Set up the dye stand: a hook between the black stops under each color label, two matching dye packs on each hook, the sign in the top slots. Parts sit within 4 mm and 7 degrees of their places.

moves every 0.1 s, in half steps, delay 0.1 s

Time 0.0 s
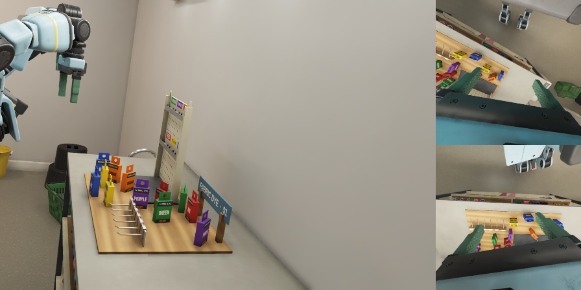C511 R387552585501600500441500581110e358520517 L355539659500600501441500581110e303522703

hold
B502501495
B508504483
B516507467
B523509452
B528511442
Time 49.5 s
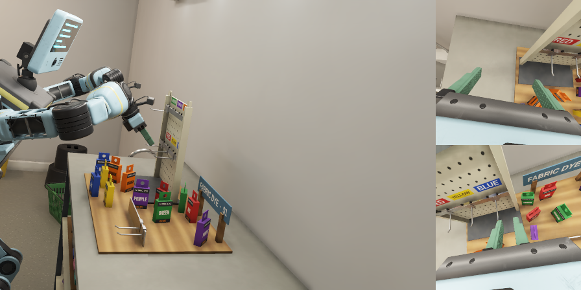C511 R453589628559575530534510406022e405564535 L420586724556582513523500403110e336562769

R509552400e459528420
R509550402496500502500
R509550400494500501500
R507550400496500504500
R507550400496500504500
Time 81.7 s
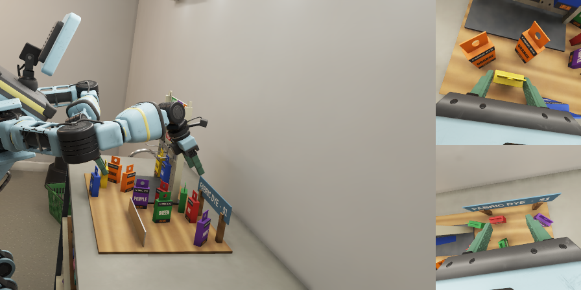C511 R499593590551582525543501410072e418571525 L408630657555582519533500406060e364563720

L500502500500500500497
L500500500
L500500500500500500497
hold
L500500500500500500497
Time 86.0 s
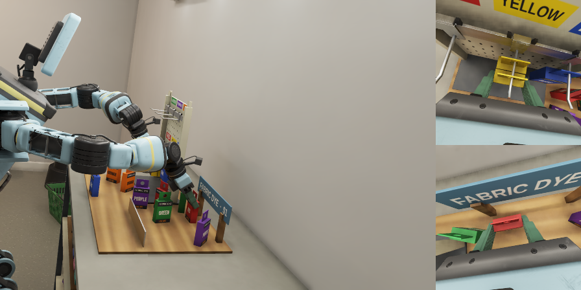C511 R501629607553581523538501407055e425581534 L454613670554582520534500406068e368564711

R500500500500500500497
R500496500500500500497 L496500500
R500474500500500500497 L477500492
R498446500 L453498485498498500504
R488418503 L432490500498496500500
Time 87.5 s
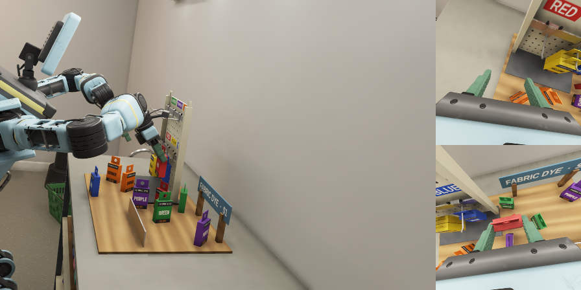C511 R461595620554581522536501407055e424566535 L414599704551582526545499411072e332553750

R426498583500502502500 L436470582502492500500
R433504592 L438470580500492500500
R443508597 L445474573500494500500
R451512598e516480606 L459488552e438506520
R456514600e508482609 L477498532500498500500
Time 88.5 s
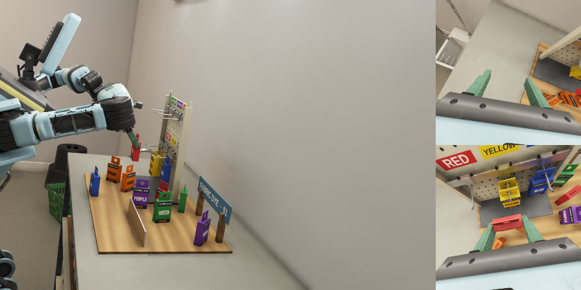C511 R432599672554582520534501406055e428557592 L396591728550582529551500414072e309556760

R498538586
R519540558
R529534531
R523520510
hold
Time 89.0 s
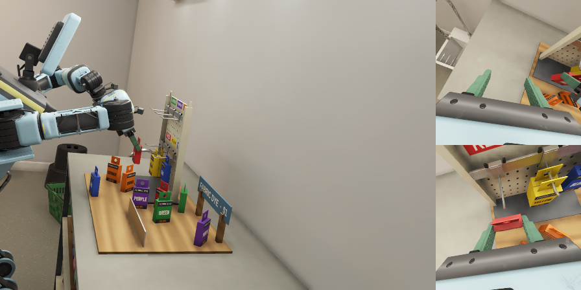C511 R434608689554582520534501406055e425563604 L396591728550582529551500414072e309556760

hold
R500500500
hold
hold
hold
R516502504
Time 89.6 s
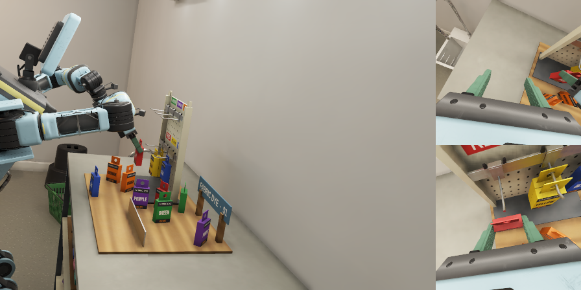C511 R435609689554582521534501406055e426563604 L396591728550582529551500414072e309556760

R531504507498500498500
R539508512
R539508516500500500500
R543506516
R547504516
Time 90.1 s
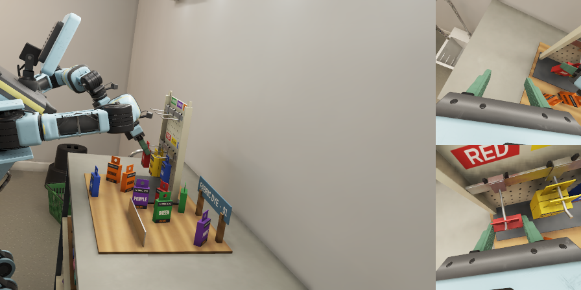C511 R445610692554582520534501406055e426565605 L396591728550582529551500414072e309556760

R543506516
R533506513
R517504508
hold
hold
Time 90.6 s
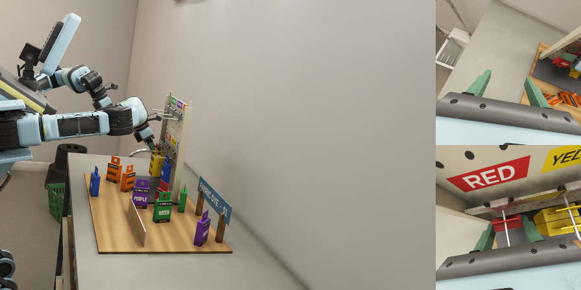C511 R452611695554582520534501406055e425567607 L396591728550582529551500414072e309556760

R500500500500500500513
hold
hold
hold
R496500498
R479500490
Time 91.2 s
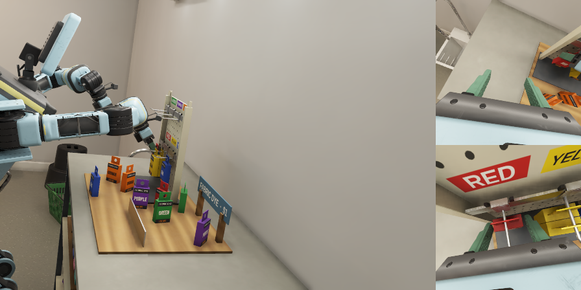C511 R452611695554582520534501406068e425567607 L396591728550582529551500414072e309556760

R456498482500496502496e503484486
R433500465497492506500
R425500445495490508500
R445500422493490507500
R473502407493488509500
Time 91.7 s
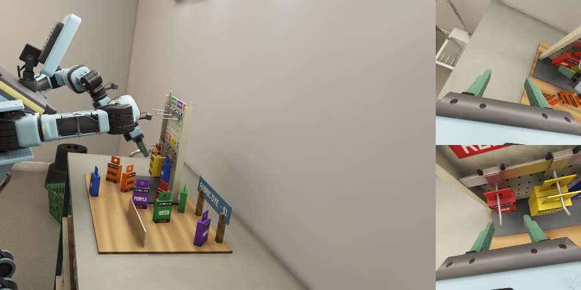C511 R437611685550584522540500408064e428564597 L396591728550581529551500414072e309556760

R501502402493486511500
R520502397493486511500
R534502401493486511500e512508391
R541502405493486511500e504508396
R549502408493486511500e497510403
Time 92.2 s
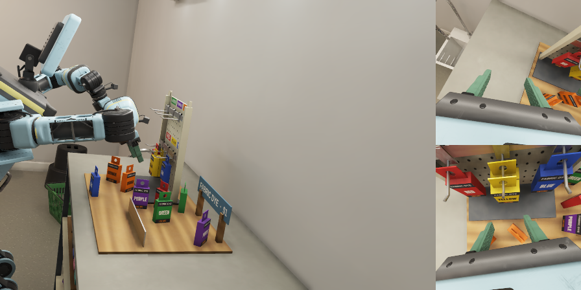C511 R440612659539589522552499414064e432566568 L396591728550582529551500414072e309556760

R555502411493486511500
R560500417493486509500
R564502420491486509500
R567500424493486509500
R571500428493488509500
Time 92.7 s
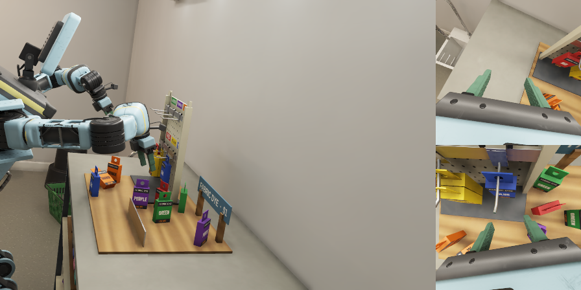C511 R456612635527594521563499422064e430570547 L396592728550582529551500414072e309556760

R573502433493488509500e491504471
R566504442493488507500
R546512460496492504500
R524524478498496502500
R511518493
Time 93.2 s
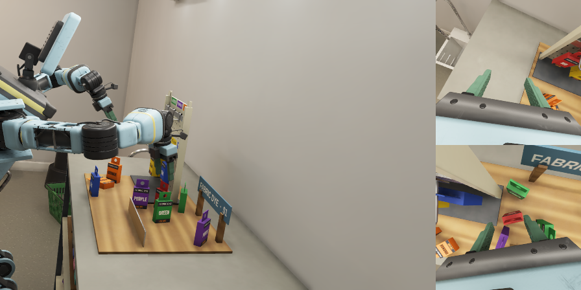C511 R472614620519596519570500429064e428572542 L396591728550582529551500414072e309556760

hold
hold
hold
hold
R498524500
R496548502500498500500
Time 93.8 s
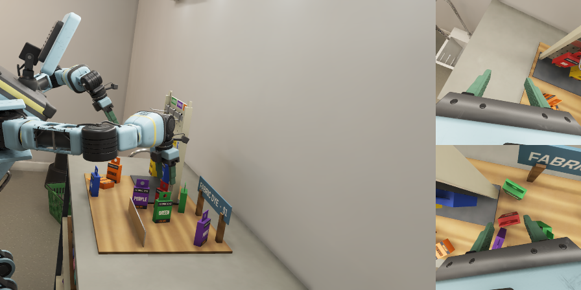C511 R473616620519596519570500429064e428574542 L396591728550582529551500414072e309556760

R498564502
R500566500500498500497
R498548500
R498524500502500500497
R500508500502500500497
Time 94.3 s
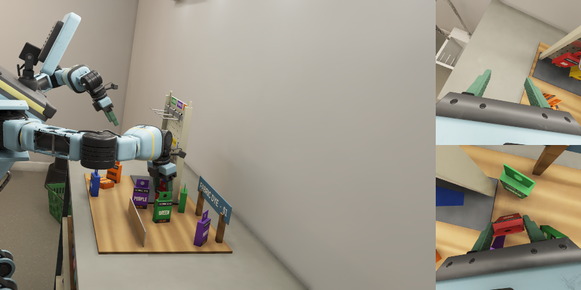C511 R472631620518596519571500430059e428579541 L396591728550582529551500414072e309556760

R500502500500500500497
R500500500500500500497
R500500500500500500497
hold
R500500500500500500497
R500496500500500500497
R500478500500504500497
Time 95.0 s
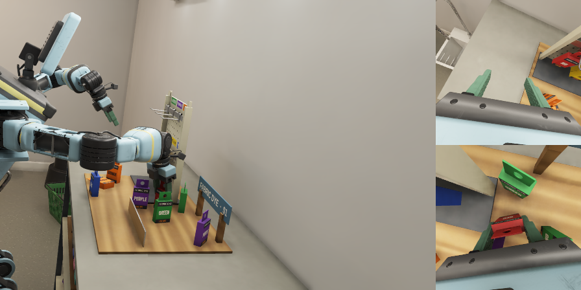C511 R472631620518596519571501430055e428579541 L396591728550582529551500414072e309556760

R500454500500506500497e500476502
R496426496500510500500e500466500
R493410485498514500497e494462497
R487408467500516500500
R479422450500518500500
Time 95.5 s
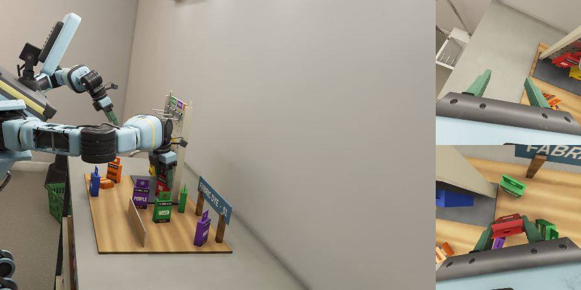C511 R471614618520596517564500424055e426571539 L396591728550582529551500414072e309556760

R468444431500520500500
R461472420500522502500
R463512420500524502500
R470548433500526500500
R480578456500524500500
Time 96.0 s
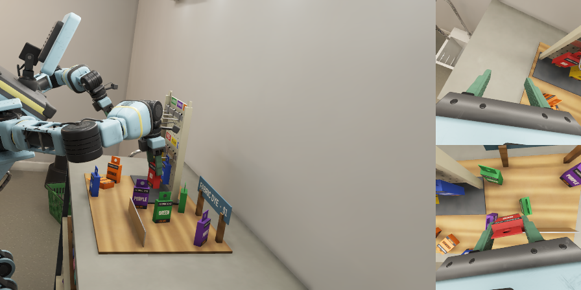C511 R462607599523596513547501412055e417573522 L396591728550582529551500414072e309556760

R488588477498518500500
R495574489498512502500
R498554496500508502500e498510496
R498528498500506500500e500502498
R500508500e500500498
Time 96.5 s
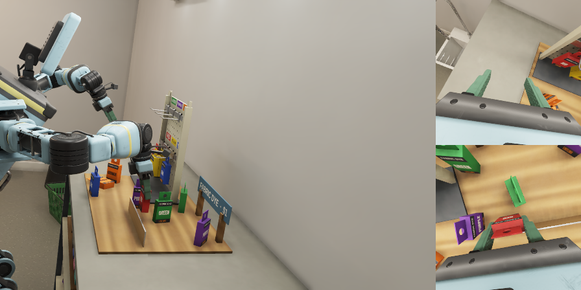C511 R460626594524597509535500406055e415578519 L396591728550582529551500414072e309555760

Re502500500
hold
hold
R500508500502500500500
R500516500
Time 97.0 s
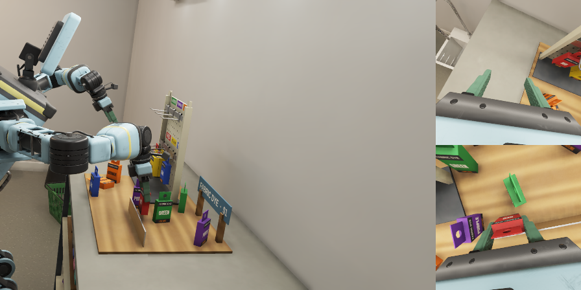C511 R460627594525596510534501406055e415578519 L396591728550582529551500414072e309556760

R500520500502500500500
R500520500
R500514500
R500508500
R500504500
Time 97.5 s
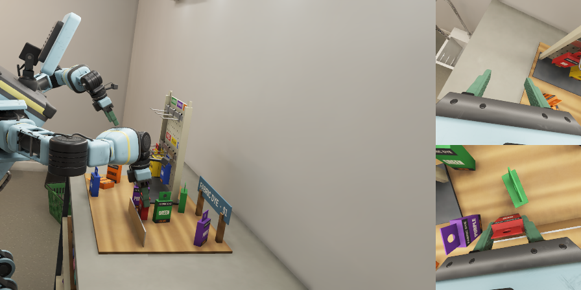C511 R460631594524596510534502406055e415580518 L396591728550582529551500414072e309556760

hold
hold
R500500500500500500509
hold
hold
hold
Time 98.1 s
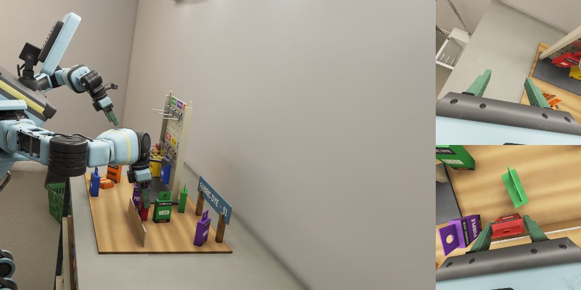C511 R460631594525596510534502406064e415580518 L396591728550582529551500414072e309556760

R500490500502500496500
R502474502505500488500
R504452502506500480500
R508434503509498473500
R506432503511498469508
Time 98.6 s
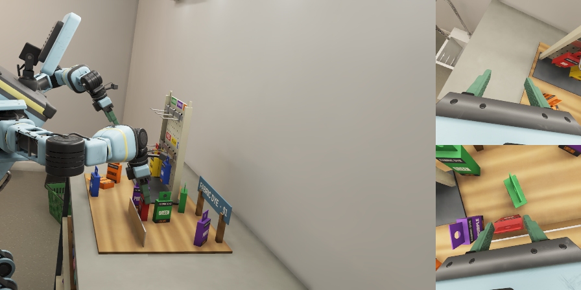C511 R460623594535593514534501406064e412579515 L396591728550582529551500414072e309556760

R500444500513500471500
R496470498510500477500
R496502498505500484500
R496516500
R498510500
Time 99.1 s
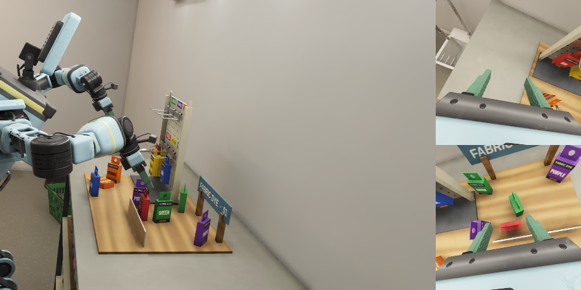C511 R460615594554582521535501406072e407580510 L396591728550582529551500414072e309556760

hold
hold
hold
hold
R502524500500500500497
R502548500
